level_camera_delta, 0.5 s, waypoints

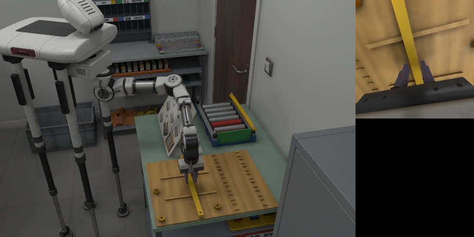R 43 1126 1213, 0 100 0, -98 0 -18, 30. Base. Camera 1169, -1 54 84, 100 2 0

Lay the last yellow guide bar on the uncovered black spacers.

R500511500499499500483 B500500500
